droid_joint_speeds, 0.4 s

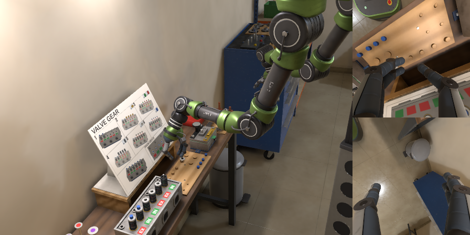R joints 20 21 71 -13 -113 -19, 559 -414 959, 27 -10 -96, 96 -1 27, 126, tips 0 -75 146, 12 74 147, -12 74 147. L joints 3 13 77 -38 -80 -104, 559 307 935, -1 -1 -100, 25 97 -2, 26, tips 0 22 146, 12 -22 147, -12 -21 147. Torso joints 813. Base. Camera -413 1164 1867, 64 -58 -50, -70 -71 -8

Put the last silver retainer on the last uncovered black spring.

[0.00, -0.01, 0.01, 0.00, 0.00, 0.00, 0.00, 0.000, 0.000, 0.000, 0.000, 0.000, 0.000, 0.000, 0.000, 0.000, -0.19, 0.19, -0.46, -0.04, 0.07, 0.38, 0.79, 0.000, 0.000, 0.000, 0.000, 0.000, 0.000, 0.000, 0.000, 0.000, 0.000, 0.000, 0.000, 0.000]
